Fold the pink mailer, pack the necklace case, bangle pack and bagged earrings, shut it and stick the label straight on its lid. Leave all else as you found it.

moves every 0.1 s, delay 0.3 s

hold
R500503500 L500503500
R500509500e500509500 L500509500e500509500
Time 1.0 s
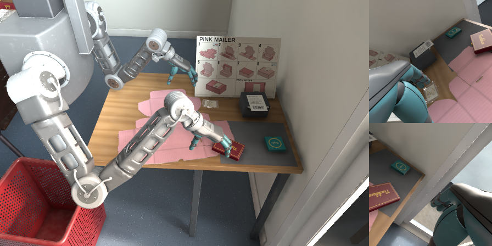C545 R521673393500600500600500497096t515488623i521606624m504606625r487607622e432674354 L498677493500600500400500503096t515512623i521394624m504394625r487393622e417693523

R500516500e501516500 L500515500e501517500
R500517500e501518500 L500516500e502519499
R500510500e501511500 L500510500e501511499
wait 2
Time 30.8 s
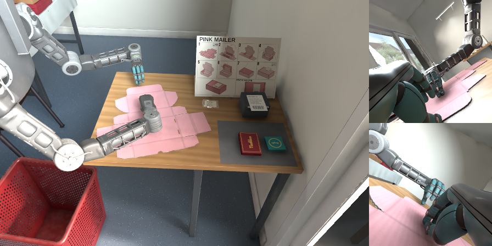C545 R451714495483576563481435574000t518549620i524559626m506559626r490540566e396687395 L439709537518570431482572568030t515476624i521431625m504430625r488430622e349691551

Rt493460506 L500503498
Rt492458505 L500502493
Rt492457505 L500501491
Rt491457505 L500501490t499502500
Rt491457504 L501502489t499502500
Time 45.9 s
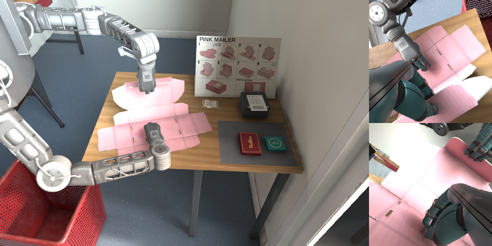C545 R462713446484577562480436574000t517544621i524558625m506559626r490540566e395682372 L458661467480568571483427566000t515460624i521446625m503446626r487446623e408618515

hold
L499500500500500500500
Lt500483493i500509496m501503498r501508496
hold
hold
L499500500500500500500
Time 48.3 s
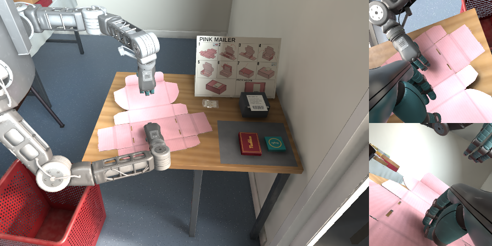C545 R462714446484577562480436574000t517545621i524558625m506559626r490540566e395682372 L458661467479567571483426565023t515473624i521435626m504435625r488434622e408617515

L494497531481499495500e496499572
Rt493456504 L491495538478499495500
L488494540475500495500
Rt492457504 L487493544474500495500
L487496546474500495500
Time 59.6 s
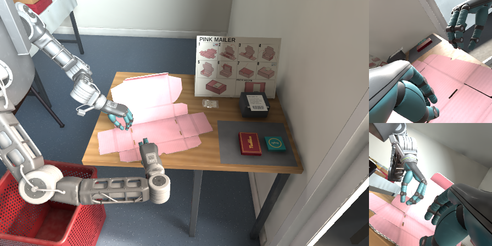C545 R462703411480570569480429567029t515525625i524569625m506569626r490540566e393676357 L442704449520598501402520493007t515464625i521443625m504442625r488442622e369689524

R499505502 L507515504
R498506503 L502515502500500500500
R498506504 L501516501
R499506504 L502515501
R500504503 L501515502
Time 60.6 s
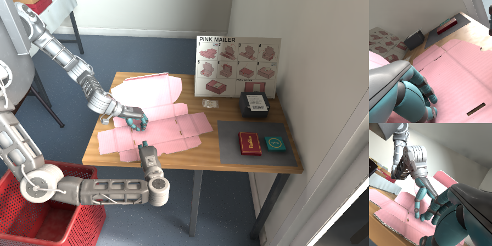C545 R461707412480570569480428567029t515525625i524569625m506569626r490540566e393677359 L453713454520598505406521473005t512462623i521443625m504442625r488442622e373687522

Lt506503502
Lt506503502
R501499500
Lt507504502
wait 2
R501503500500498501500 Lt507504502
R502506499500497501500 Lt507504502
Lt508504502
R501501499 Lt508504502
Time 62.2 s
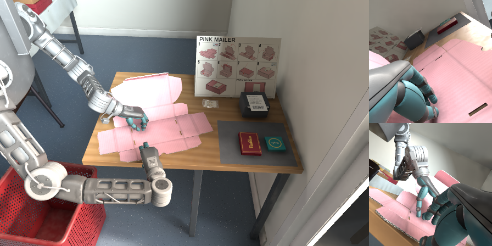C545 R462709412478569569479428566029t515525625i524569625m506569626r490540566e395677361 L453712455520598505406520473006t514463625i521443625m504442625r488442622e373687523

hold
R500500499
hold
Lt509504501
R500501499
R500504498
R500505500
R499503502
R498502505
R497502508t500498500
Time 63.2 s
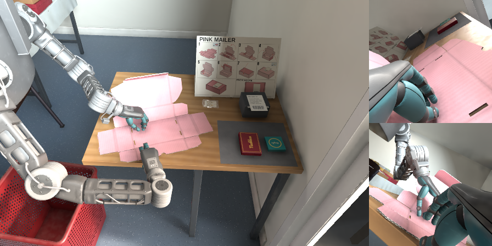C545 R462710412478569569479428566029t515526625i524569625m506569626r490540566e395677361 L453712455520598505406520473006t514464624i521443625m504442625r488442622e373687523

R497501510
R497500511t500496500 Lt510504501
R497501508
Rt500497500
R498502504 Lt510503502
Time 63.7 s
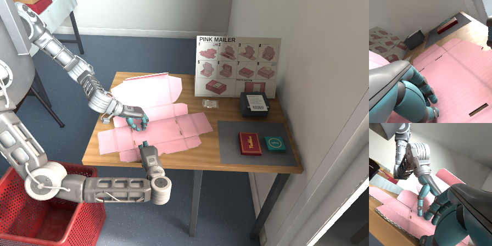C545 R461710416478570568479428566029t515525624i524569625m506569626r490540566e394678362 L453712455520598505406520473007t514464624i521443625m504442625r488442622e373687523

Lt511503502
hold
hold
Rt499500500 L500516502
hold
Rt499501501 Lt512503501
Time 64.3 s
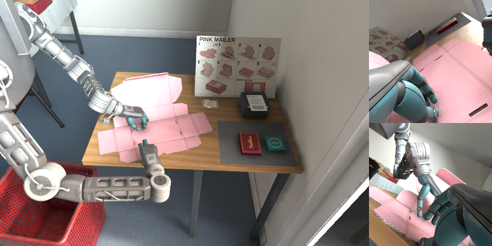C545 R461710416478570568479429567031t515523624i524569625m506569626r490540566e393678361 L453712455520598505406520473007t514464624i521443625m504442625r488442622e373687523

R498502505
R497501509
R496501511t499502500
hold
Rt499506499
R497504508t499508499 Lt513502501
R497503508t499509499
Rt500510499 Lt514502501
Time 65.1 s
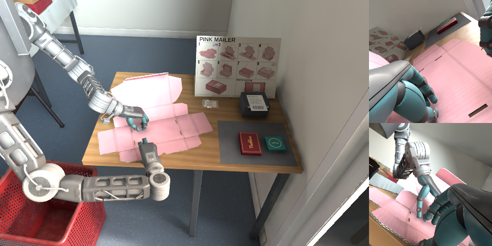C545 R460709417479571567479429568035t515519625i524569625m506569626r490540566e393678361 L453712454520598505406520473007t514464624i521443625m504442625r488442622e373687523

Rt500512499
Rt500513498
Rt500514498
R497504508t500515498
R497504509t500516497
R497504509t500516497 Lt513504501
Rt501517497
R497502510
R497501510t501517496
R497501510t501518496 Lt512505502
R497500510t501520496
R497498510 Lt511506502
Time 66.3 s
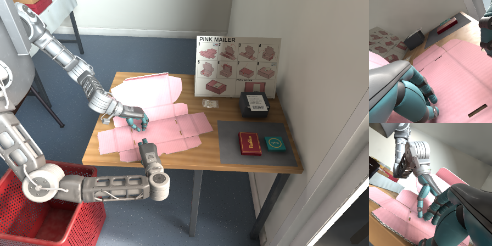C545 R460709417479571567479430568034t514520625i524569625m506569626r490540566e393679361 L453713454520598505406520473005t515463624i521443625m504442625r488442622e373687523

R497497510t502522495
R497497511t502523495
R497497512t502525494 Lt511506502
R496496512
R496496513t503527493 Lt510507502
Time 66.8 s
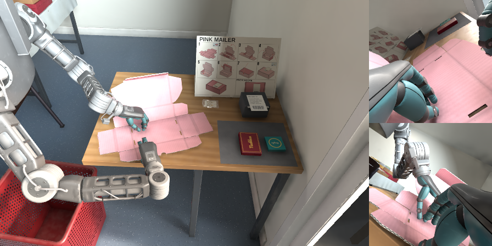C545 R460708417479571567480430568035t514519625i524569625m506569626r490540566e392679361 L453712454520598505406521473005t515463624i521443625m504442625r488442622e373687523

R496496514t503527493
R495496515t504528493
R496496510t501501500
R498494502t499484505 Lt506509502
R500495500t498481505 Lt505510502
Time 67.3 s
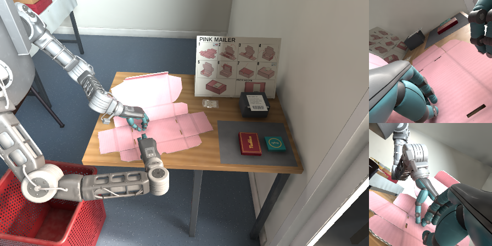C545 R459705422478570568479429567011t516543619i524569625m506569626r490540566e392679361 L453713455520598505406521473004t518461624i521443625m504442625r488442622e373687523

Rt499487503 Lt505511502
hold
R499500499 Lt505511503
Rt500499500 Lt504512503
R500497496
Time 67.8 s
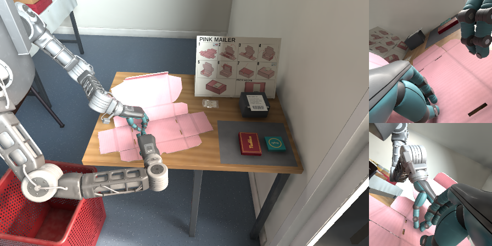C545 R458703423478569569479428566028t515526624i524569625m506569626r490540566e391680361 L453713455520598505406521473004t517462623i521443625m504442625r488442622e373687523

R502492490
R504490483 Lt504513503
R506494477 Lt503513503
R507498473
R507501471500500499500 Lt503514503
R505501476 Lt503514504
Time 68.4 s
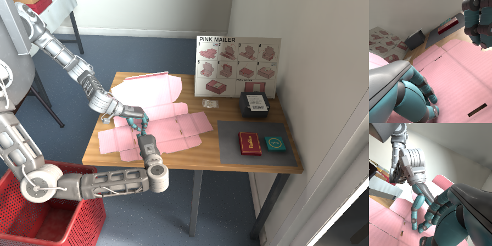C545 R460700418478569569479428566029t515525624i524569625m506569626r490540566e392678359 L454713455520598505406521473005t516462623i521443625m504442625r488442622e373687523

R502501488 Lt503514504
R500501497 Lt503514504
hold
Lt503515503
hold
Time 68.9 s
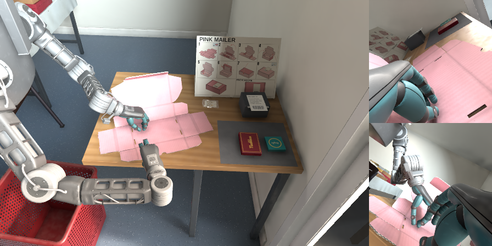C545 R463700408479569569479428566029t515525624i524569625m506569626r490540566e395675358 L454712455521598505406521473005t515462624i521443625m504442625r488442622e373687523

hold
R497501500 Lt502515503
hold
Lt502516503
Lt502516503
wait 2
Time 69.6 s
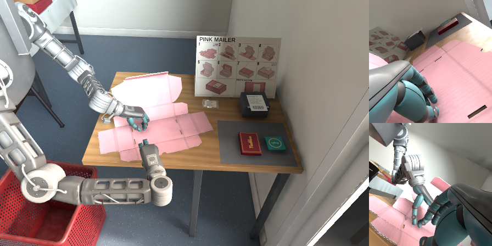C545 R463701408479570569479428566029t515525624i524569625m506569626r490540566e394675358 L454712455521598505406521473005t515463624i521443625m504442625r488442622e373687523

L497517501
L497518501
L497519502
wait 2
R498509505 L497520502t502517502
R498518509500500501500
R498522512 Lt503517503
R498519511
R498512507
hold
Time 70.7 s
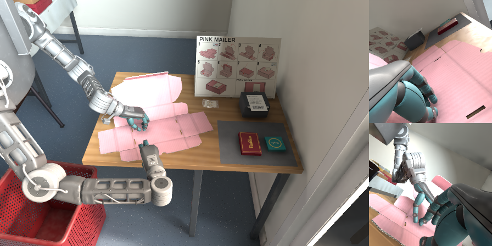C545 R462704410478569569479428566029t515525624i524569625m506569626r490540566e394676360 L454713454521598505406521473005t513463623i521443625m504442625r488442622e373687522

Lt504517504
hold
R499501499
R499503499
R498505500
R498505502 Lt505517504
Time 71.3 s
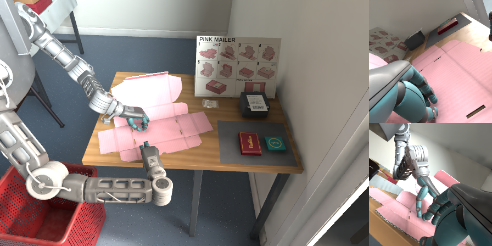C545 R462709413478569569479428566029t515525624i524569625m506569626r490540566e395678362 L454713454521598505406521473005t514463623i521443625m504442625r488442622e373687522

R497504503
R496503506
R495502509t500497501
R495501511
R495501511t500496501
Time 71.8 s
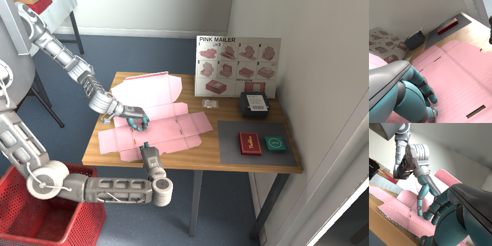C545 R462711414478569569479428566027t515527624i524569625m506569626r490540566e395678363 L454713454521598505406521473005t514463624i521443625m504442625r488442622e373687522

R496502507t499496501 Lt506516504
Rt499497501
hold
R496503505
hold
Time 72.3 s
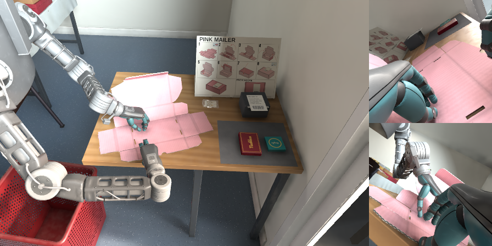C545 R461710417479570568479428567030t516524624i524569625m506569626r490540566e393679363 L454713454521598505406521473005t512463624i521443625m504442625r488442622e373687523

Lt508516503
R497504505
Rt498499500
R496504506t498500500
R495503509
R494502512t498501499 Lt508516504
R494503512 Lt509516504
R495504511t498505499
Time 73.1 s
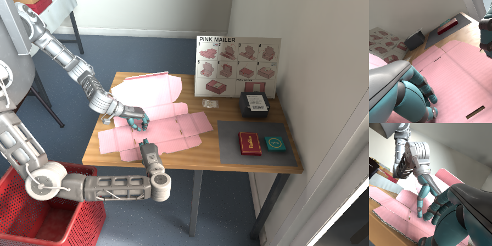C545 R461710417479570568479429567031t516523625i524569625m506569626r490540566e393679363 L454713454521598505406521473005t513463624i521443625m504442625r488442622e373687522

R496504510t498507499
Rt498509500
R496504509t499510499 Lt510516503
Rt499512499
Rt499513499
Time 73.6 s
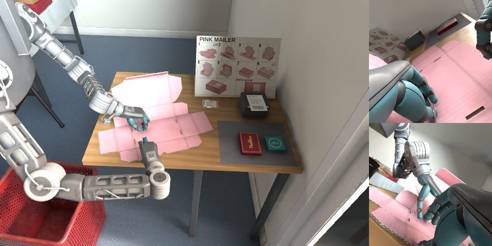C545 R461709418479571567479429568036t515518625i524569625m506569626r490540566e392680362 L454712454520598505406521473005t512463624i521443625m504442625r488442622e373687523

Rt499514499
Rt499515498
R495505511t499515498 Lt511516503
Rt499516497
Rt499517497
Rt499518497
R495504512t499519496
R495503512 Lt512516504
Rt500520496
R495502512t500521495 Lt512515504
R495501512t500522495
R496500513t500523495
R496499513t501525494 Lt513516503
R496498513t501526494
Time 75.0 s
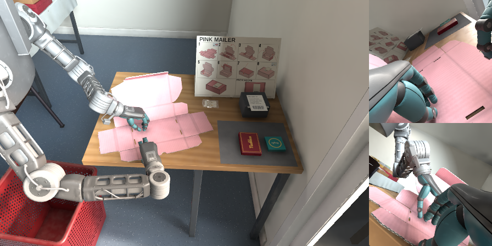C545 R460709418479571567479430568035t514519625i524569625m506569626r490540566e392680362 L454712454520598505406521473005t512463624i521443625m504442625r488442622e373687523

R495497513t502528493
R495497514t502529493
R495497515t502530492
R494497516t503531492
R494497516t503532491
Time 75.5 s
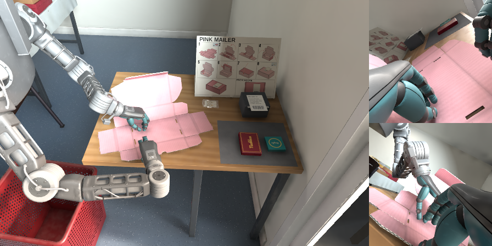C545 R460707418479572567480430569036t514518625i524569625m506569626r490540566e392680362 L454713454520598505406521473005t512463624i521443625m504442625r488442622e373687523

R493497516t504532491
R494498513t502509498 Lt513517504
R497495503t499483506
R499496499t499478507 Lt507518504
Rt499483504 Lt507519504
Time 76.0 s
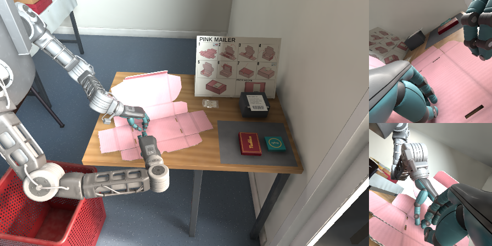C545 R459705423479570568479429567008t516546618i524569625m506569626r490540566e391680362 L454713455521598505406521473004t516462623i521443625m504442625r488442622e373687523

Rt500491501 Lt508519504
Lt507520504
hold
Lt506521504
R499500498
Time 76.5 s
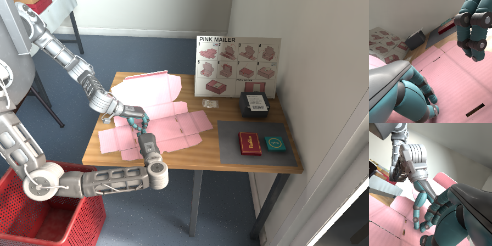C545 R459704425478569569479428566028t515526624i524569625m506569626r490540566e391681363 L454713455521598505406521473003t516461624i521443625m504442625r488442622e373687523

R499500497 Lt505521503
hold
R498500498
Lt505521504
L496518500
R499498496 Lt505521505
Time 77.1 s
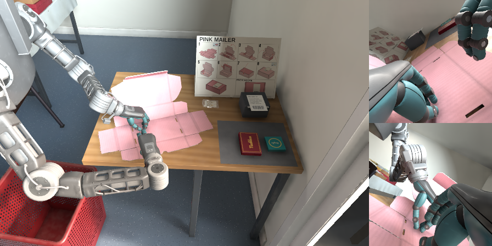C545 R459703424478569569479428566030t515524624i524569625m506569626r490540566e391681362 L454713455521598505406521473004t515462623i521443625m504442625r488442622e373687523

R501493490 L496519500
R503491483 Lt505520504
R505494477 Lt505520504
R506499474499499500500 Lt505521504
R507502472
